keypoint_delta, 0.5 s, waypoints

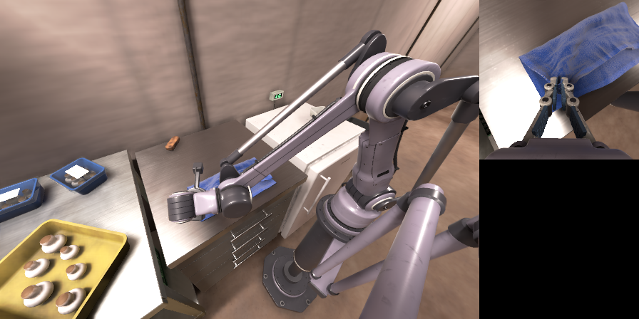R -107 461 303, 1 79 61, 100 -1 0, 5. Camera 521, 0 69 73, 100 0 0

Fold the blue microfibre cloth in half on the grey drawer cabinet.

R477525479503493510511493507
